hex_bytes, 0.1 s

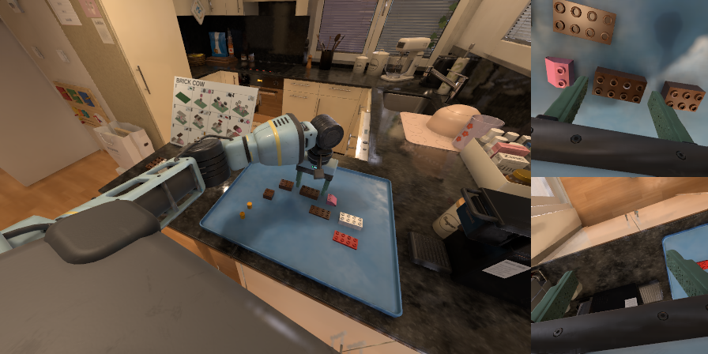R 353 217 -41, 0 100 0, -87 0 50, 110. L 153 435 416, -1 100 0, -90 0 44, 75. Base. Head 30 43. Camera 1385, 0 68 73, 100 0 0

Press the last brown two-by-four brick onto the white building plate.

8008008008008008000008017FF83C80080080050C800800800800800
